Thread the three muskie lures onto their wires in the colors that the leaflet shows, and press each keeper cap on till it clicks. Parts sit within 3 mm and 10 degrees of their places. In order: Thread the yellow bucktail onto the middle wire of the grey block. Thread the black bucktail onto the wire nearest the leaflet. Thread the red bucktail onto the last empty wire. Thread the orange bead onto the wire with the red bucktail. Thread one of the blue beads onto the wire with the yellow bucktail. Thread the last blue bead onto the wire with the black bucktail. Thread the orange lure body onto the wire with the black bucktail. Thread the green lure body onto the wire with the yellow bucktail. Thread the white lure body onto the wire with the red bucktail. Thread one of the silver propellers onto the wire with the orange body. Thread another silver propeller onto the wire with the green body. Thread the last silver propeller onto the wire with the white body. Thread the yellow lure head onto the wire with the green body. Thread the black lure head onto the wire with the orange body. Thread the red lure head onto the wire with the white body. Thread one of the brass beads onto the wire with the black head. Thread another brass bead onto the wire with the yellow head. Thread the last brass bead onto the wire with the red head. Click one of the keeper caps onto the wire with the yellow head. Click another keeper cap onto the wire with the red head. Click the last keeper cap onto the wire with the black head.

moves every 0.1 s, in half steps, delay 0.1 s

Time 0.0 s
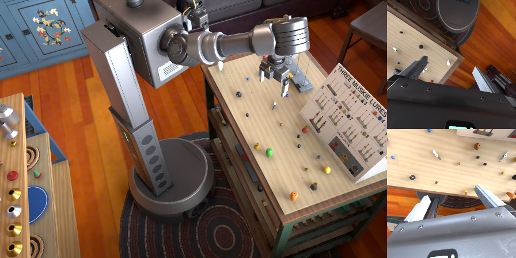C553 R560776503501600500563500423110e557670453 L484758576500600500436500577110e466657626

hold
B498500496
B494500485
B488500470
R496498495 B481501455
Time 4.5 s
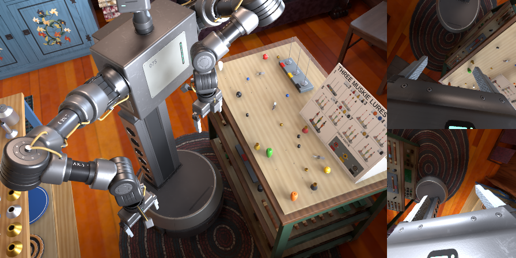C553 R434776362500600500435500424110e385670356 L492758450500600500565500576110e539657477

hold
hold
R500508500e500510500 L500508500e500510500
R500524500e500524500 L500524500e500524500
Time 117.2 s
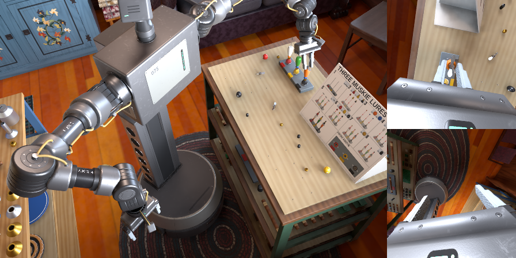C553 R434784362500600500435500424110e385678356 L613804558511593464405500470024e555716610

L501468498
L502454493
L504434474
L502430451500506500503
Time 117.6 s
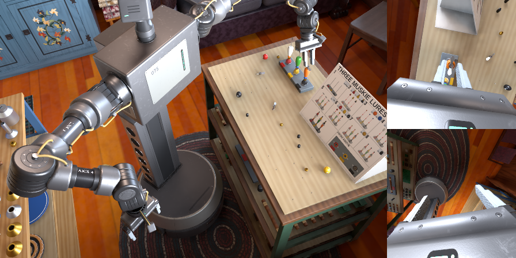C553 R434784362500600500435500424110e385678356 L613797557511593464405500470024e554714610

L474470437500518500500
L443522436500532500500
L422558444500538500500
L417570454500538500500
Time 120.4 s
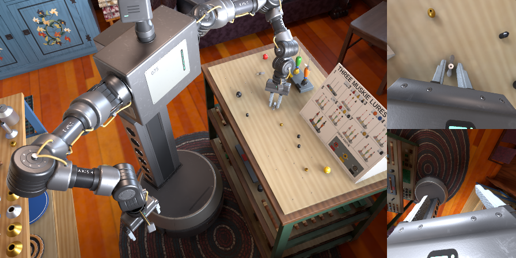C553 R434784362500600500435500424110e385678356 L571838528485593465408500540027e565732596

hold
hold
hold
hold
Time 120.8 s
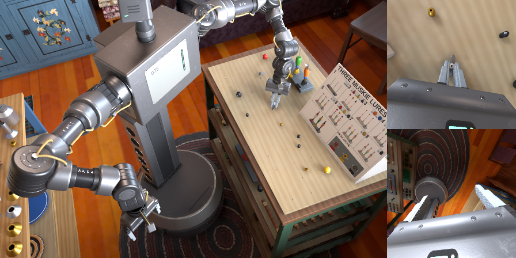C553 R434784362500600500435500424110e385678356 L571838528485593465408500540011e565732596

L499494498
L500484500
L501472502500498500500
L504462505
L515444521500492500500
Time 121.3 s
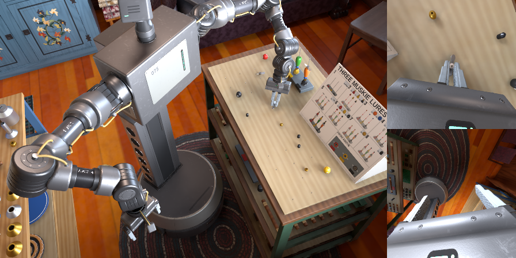C553 R434784362500600500435500424110e385678356 L571834528485593465408500539011e564729598

L529430541500484500500
L539426559500476500500
L546430568500472500500
L549432571500470500500
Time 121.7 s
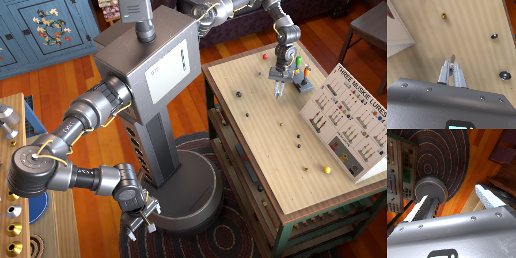C553 R434784362500600500435500424110e385678356 L578820538490593464404500527011e556719608

L549434571501472502500
L549434571501472502500
L549434571500470500500
L549434571500470500500e463476528
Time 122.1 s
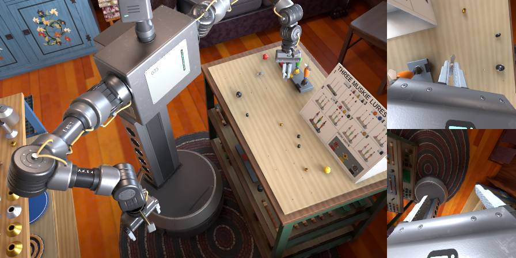C553 R434784362500600500435500424110e385678356 L588806552497593462400499507011e548711616

L549434571500470500500e465486528
L551434570500472500500
L549434573500472500500
L548440569502472499500
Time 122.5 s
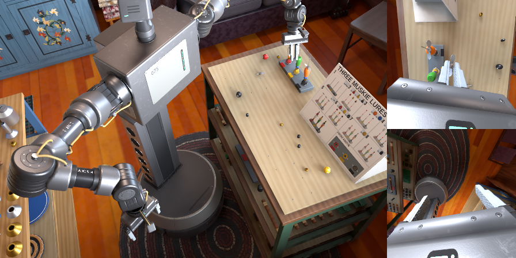C553 R434784362500600500435500424110e385678356 L599792567505592462401500485011e542708620

L545450564502474499500
L529484541500484500500
L515518521500492500500
L504526507
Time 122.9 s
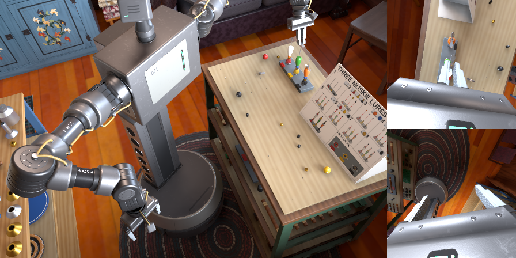C553 R434784362500600500435500424110e385678356 L606785578511592464404499471011e541707621

L501516502
hold
hold
hold
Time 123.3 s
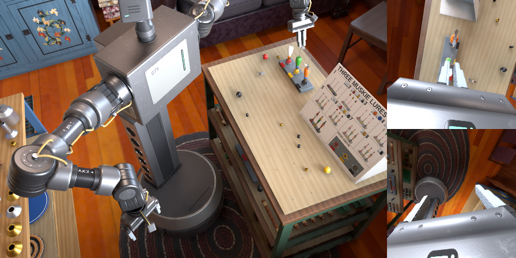C553 R434784362500600500435500424110e385678356 L606788578511593464405500470011e541708620

hold
hold
L500502500
L500506500
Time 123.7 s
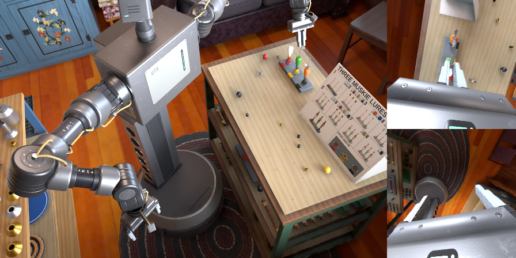C553 R434784362500600500435500424110e385678356 L606788578511593464405500470011e541708621

L500508500
L500510500
L500510500
L500508500
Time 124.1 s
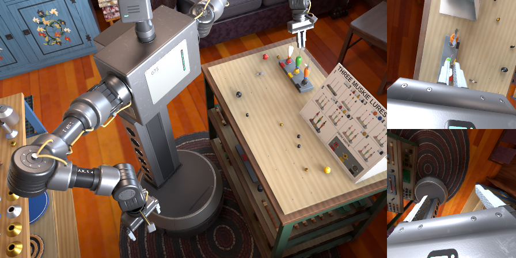C553 R434784362500600500435500424110e385678356 L606790578511593464405500470011e541708620

hold
hold
hold
L500512500
L500530500
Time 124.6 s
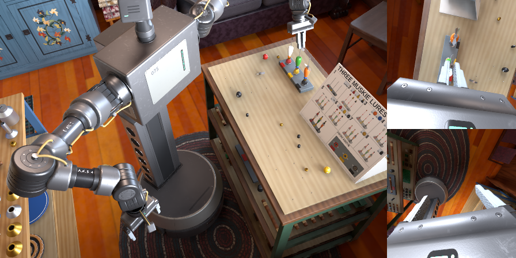C553 R434784362500600500435500424110e385678356 L606791578511593464405500470011e542708620

L500550500
L500558500
L500550500
L500534500
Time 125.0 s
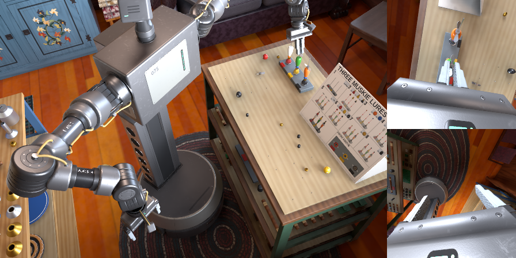C553 R434784362500600500435500424110e385678356 L606802578511593464405499470011e544710619

L500518500
L500510500500500500513
L500504500
hold
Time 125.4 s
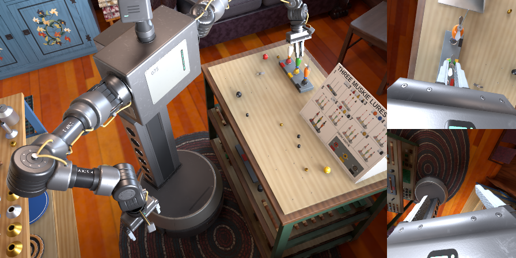C553 R434784362500600500435500424110e385678356 L607805578511593464405500470024e545710618

hold
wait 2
L500494500
L500486500
L496476507
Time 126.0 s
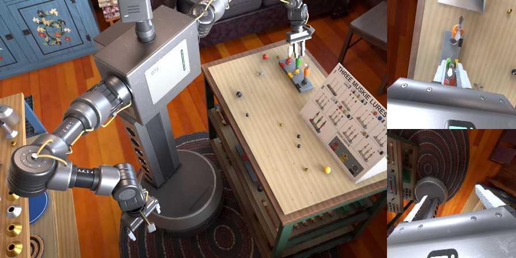C553 R434784362500600500435500424110e385678356 L607804578511593464405500470024e544710618

L491470517500498500500
L473466535500488500500e458482525
L457468544500480500503e438480536
L448480535500470500500
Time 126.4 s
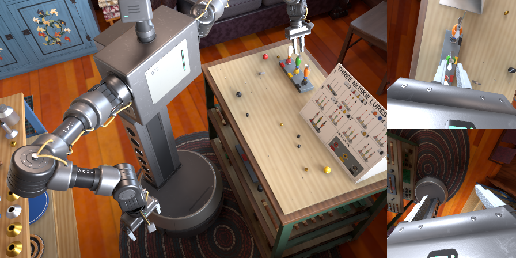C553 R434784362500600500435500424110e385678356 L603798583513593465406500465024e536707623

L448494516500466500500
L453508502500464500500
L457518496500462500500
L459526496500462500500
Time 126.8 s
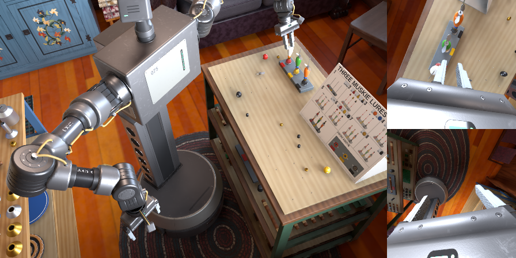C553 R434784362500600500435500424110e385678356 L592798586523593470420500440027e525704629

L460528498500462500500
L460528500500462500500e472510511
L461530502500462500500
L462532499500462500500
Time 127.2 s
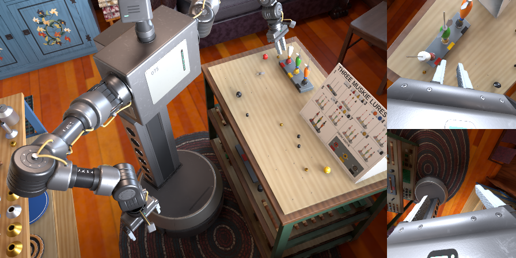C553 R434784362500600500435500424110e385678356 L585803586529593476437500423027e519706631

L460534500500462500500
L463536501500464500500
L463536501500464500500
L463536501500462500500e501518502
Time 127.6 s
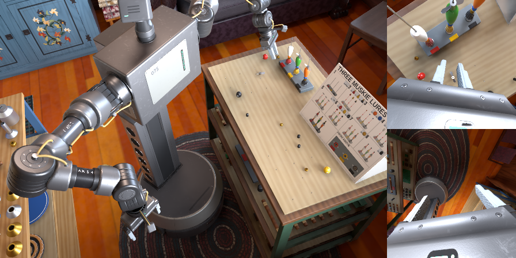C553 R434784362500600500435500424110e385678356 L577811587535593485460500408027e518707632

L463536501500462500500
L462536499500464500500
L460538500500462500500
L460540500500462500500
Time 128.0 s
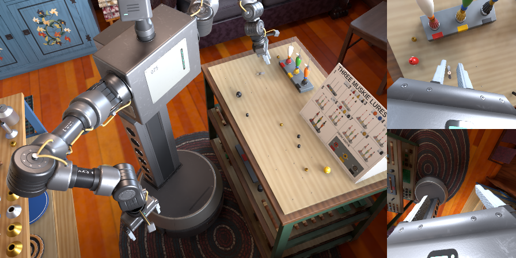C553 R434784362500600500435500424110e385678356 L569818587537593495486500401027e519711631

L463542501500466500500
L473542502501476502500
L488538502500488500500e543510485
L496528501500496500500e541502483
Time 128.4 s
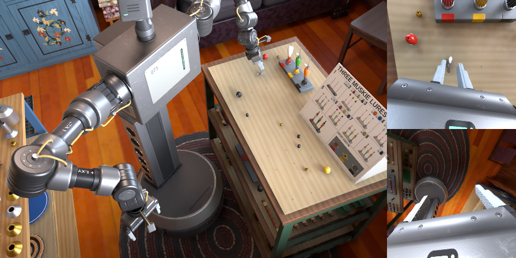C553 R434784362500600500435500424110e385678356 L562827587537593503508500400027e527715628

L498516499e528500487
Le515498493
hold
hold
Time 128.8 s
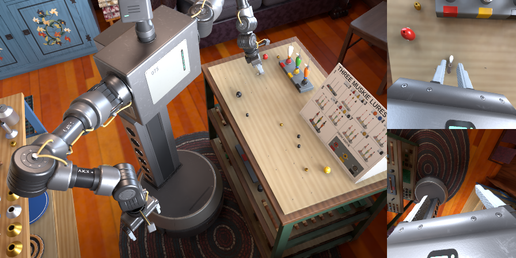C553 R434784362500600500435500424110e385678356 L562830587537593504509500400027e530714627

hold
L500514500e522502489
L500530500e545506478
L500536500e556510470
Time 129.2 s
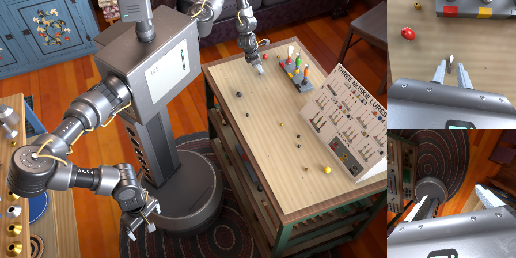C553 R434784362500600500435500424110e385678356 L562833587537593503509500400027e535715624

L500530500e551512470
L498520501e537506478
L498512501e523506485
Le509500495
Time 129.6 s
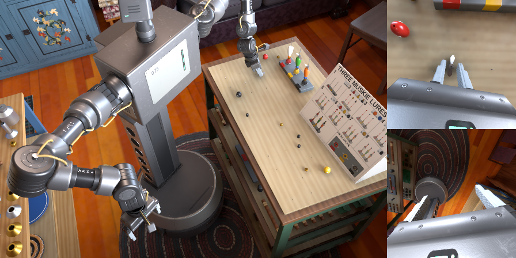C553 R434784362500600500435500424110e385678356 L562837587537593504509500400027e543717619

hold
hold
L500500500500500500473
hold
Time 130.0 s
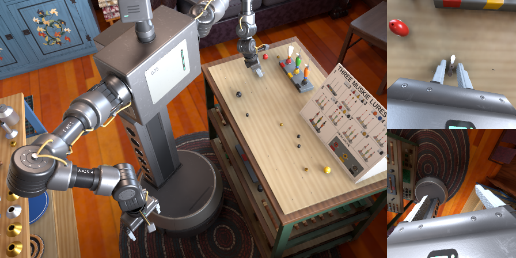C553 R434784362500600500435500424110e385678356 L562838587537593503509500400027e543717619

hold
hold
hold
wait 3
L500492500
